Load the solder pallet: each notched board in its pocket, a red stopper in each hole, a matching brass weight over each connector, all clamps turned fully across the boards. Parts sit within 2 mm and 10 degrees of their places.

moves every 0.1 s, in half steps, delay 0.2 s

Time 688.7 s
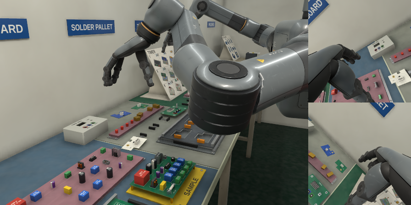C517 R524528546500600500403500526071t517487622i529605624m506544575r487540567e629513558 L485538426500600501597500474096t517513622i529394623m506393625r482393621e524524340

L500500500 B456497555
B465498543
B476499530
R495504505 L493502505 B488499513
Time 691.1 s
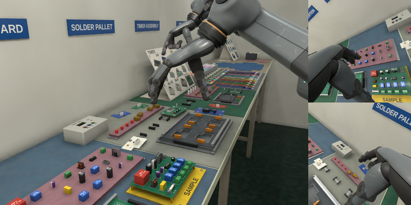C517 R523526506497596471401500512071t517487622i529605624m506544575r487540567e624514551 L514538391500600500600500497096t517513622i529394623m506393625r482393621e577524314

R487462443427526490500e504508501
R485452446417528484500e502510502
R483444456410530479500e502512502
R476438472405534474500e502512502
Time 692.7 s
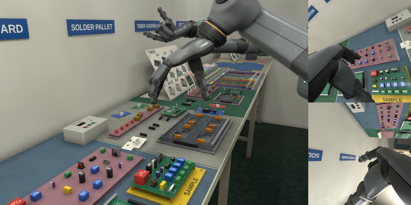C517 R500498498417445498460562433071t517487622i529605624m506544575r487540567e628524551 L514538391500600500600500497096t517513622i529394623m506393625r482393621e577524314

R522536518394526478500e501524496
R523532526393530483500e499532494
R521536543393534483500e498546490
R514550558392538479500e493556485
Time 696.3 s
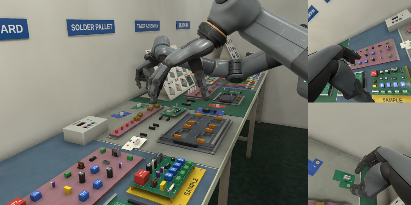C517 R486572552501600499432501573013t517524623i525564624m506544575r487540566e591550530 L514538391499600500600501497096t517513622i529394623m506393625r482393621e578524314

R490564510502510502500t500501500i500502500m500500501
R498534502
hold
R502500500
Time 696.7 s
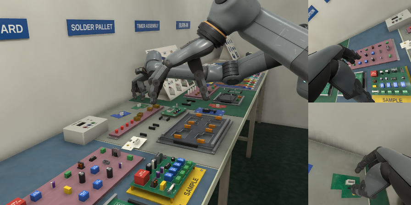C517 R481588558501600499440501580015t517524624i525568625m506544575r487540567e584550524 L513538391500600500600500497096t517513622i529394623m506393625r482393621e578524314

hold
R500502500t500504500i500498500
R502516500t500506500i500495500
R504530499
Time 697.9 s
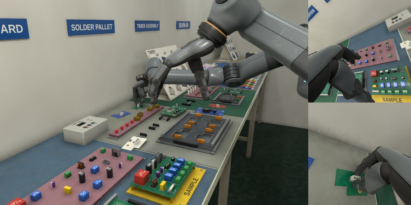C517 R481594558500600500440500580000t517534624i524558626m506544575r487540567e585553522 L514538391500600500600500497096t517513622i529394623m506393625r482393621e577524314

Rt501512496i499490496
Rm500500497r500500497
Rm500500497r500500497
R500496500m500500497r500500497
R500488500500498500500m500500497r500500497
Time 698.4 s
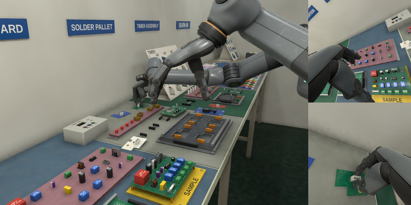C517 R481594558501600500440500580000t516534624i524557625m506544572r487540564e585553522 L514538391500600500600500497096t517513622i529394623m506393625r482393621e577524314

R500468500500494500500
R503448495500488502500t503512497m500500497r500500497
R513434475500470502500e529492535
R524432455500452500500t504512497m500500497r500501498
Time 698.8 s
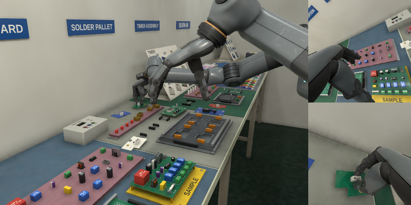C517 R481591558501600500439500579000t515534624i524556625m506544568r487540560e586552523 L513538391500600500600500497096t517513622i529394623m506393625r482393621e577524314

R532452437500444500500
R536474426500440500500m500501498r500501499
R536490426498436500500
R537498428498434500500i499490496m500501499r500501499
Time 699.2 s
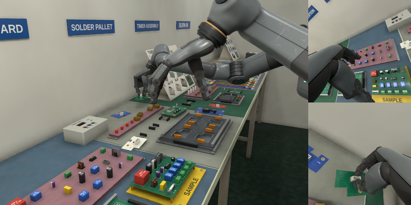C517 R485579551499600500421499561000t516535624i524556625m506544565r487541558e594552531 L514538391500600500600500497096t517513622i529394623m506393625r482393621e577524314

R535502430498432500500
R533502430498432500500
R533500432498432500500
R533500432498430500500
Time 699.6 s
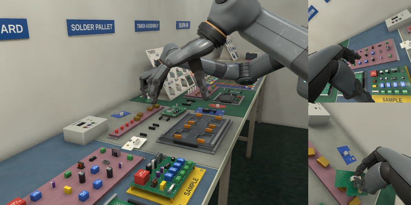C517 R492577535499600500401499517000t516536624i524556625m506545564r487542557e605554535 L513538391500600500600500497096t517513622i529394623m506393625r482393621e577524314

R530500435498430500500
R530500435498430500500
R532500435498430498500
R532500435498430498500
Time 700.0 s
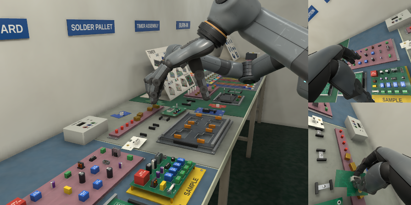C517 R499577519498600499406498465000t516536624i524556625m506545564r486542557e608552537 L514538391500600500600500497096t517513622i529394623m506393625r482393621e577524314

R530500435498430500500
R530502433498430498500
R532500433498430498500
R531500431498432498500
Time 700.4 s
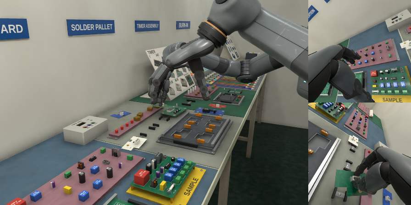C517 R507577503499600498442498419000t516536624i524556625m506545564r486542557e604551536 L514538391500600500600500497096t517513622i529394623m506393625r482393621e577524314

R533500430498432498500
R535500428498434498500
R536500426498436498500
R535500422500438500500
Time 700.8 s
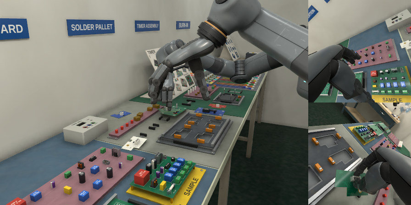C517 R514577488501600497491497400000t516536624i524556625m506545564r486542557e596551532 L514538391500600500600500497096t517513622i529394623m506393625r482393621e577524314

R537510419500440500500e462494471
R536524426500446498500e467490476
R523540451500462498500e478500480
R510546480500478498500
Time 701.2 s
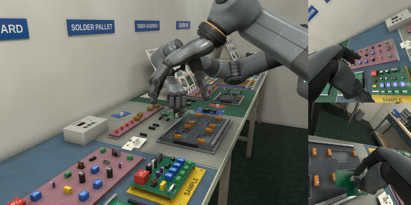C517 R522578471503600498538497408000t516536624i524556625m506545564r486542557e587550526 L514538391500600500600500497096t517513622i529394623m506393625r482393621e577524314

R503530495
hold
hold
hold
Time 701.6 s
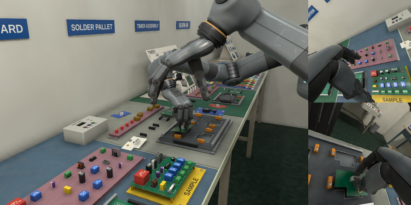C517 R525586464505600498556496417000t516536624i524556625m506545564r486542557e584551522 L513538391500600500600500497096t517513622i529394623m506393625r482393621e577524314

R500512498514498511500
R499524496526496519500
R499520496519498513500
R500512498t504511496
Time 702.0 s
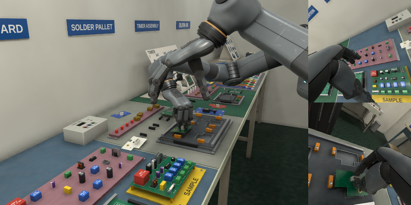C517 R525588464501600503556502417000t516536624i524556625m506545564r486542557e584551522 L513538391500600500600500497096t517513622i529394623m506393625r482393621e577524314

R500506500
R500504500
R504502497
R505500495
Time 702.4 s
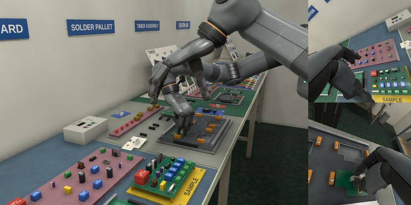C517 R525591464496599511557512418000t517536623i524556625m506545564r486542557e584551522 L514538391500600500600500497096t517513622i529394623m506393625r482393621e577524314

R503500495
hold
R498502500495500497500
R498504502491500496500t503510497i499493497
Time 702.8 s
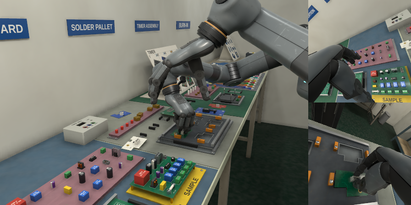C517 R525591463496599511557512419000t517535623i524556624m506545564r486542557e584552522 L514538391500600500600500497096t517513622i529394623m506393625r482393621e577524314

R498504500493500497500t503509498i500494498
R498502500i499493498
Rt503511497i499492497
Rt503512497i499491497
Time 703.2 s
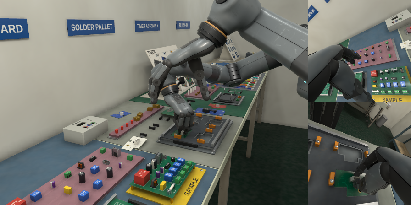C517 R525591463498600507557507418000t517535623i524556624m506545564r486542557e584552522 L514538391500600500600500497096t517513622i529394623m506393625r482393621e577524314

Rt502509498i499493498
R500502500t501503499i500498499
R500500500t500499500i500501500
Rt500499500
Rt500498500i500502500
R500498500t500498500i500503500
R500492500t501494500i501507500m500499502r500499502
R498474500500506500500t501491500i501510500m500499505r500499505
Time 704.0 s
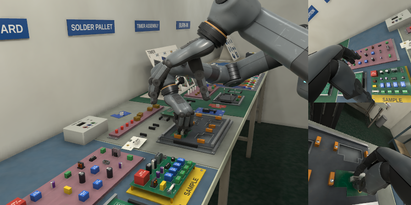C517 R525591463498600507557507418002t516533624i524557625m506545564r486542557e584552522 L514538391500600500600500497096t517513622i529394623m506393625r482393621e577524314

R495454505500516498500m500500506r500498506
R480446520500534498500m500500506r500499506
R462450536500552500500i500501500m500500505r500499505
R452468548498562500500m500499504
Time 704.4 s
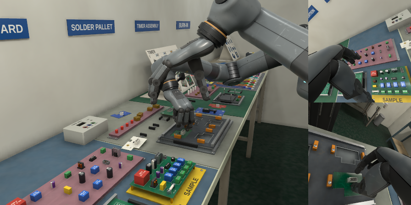C517 R524586464499600507552506415014t517525624i525567625m506544568r487541561e584551523 L513538391500600500600500497096t517513622i529394623m506393625r482393621e577524314

R449488551498566500500m500499503r500500502
R449498549498566500500
R450500547498568500500t500501500m500500501
R452500546498570502500
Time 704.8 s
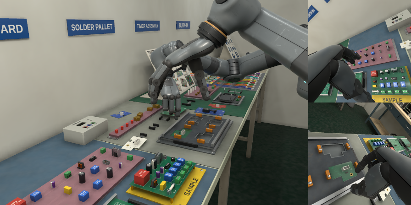C517 R516579472501600506517506402016t517524624i525568625m506544574r487540566e587548528 L514538391500600500600500497096t517513622i529394623m506393625r482393621e577524314

R454500544498570502500
R456498543498572502500
R458500543500572502500
R457502541500570502500
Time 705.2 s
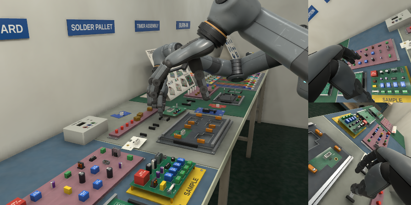C517 R504578484504600503459504409015t517525624i525568625m506544575r487540566e592549531 L514538391500600500600500497096t517513622i529394623m506393625r482393621e577524314

R457500539500572502500
R457502539500572502500
R459502539500572502500
R459502541500572502500
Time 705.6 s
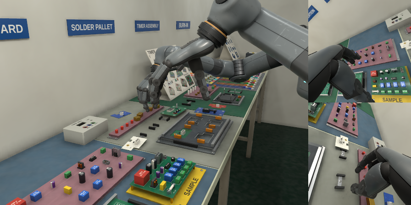C517 R495578493504600500417504445015t517525624i525568625m506544575r487540566e595550532 L514538391500600500600500497096t517513622i529394623m506393625r482393621e577524314

R457500541503572504500
R455502541502570502500
R455502540502570502500
R455502541502570502500
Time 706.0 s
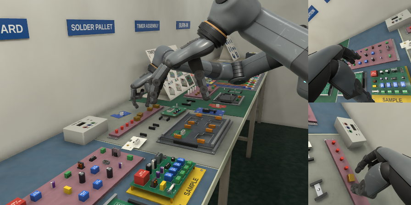C517 R485578503502600498400502496015t517525624i525568625m506544575r487540566e592552529 L514538391500600500600500497096t517513622i529394623m506393625r482393621e577524314

R454500544502570502500
R450500545504570499500
R446504545504568499500
R446516545504564501500
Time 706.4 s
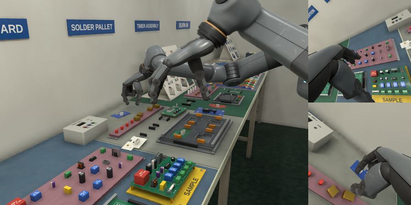C517 R475578513501600498412502548015t517525624i525568625m506544575r487540566e583551521 L514538391500600500600500497096t517513622i529394623m506393625r482393621e577524314

R451530542504558499500e437450429
R469538529502542500500e452458442
R486540513502526502500
R496530503502512502500
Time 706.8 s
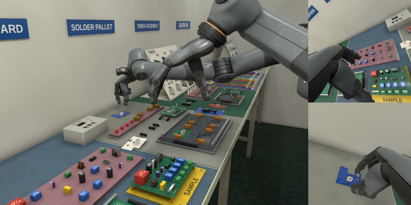C517 R464582523501600499445501584015t517525624i525568625m506544575r487540567e568543507 L513538391500600500600500497096t517513622i529394623m506393625r482393621e577524314

hold
R500500500
hold
R502502500t500503500i500498500
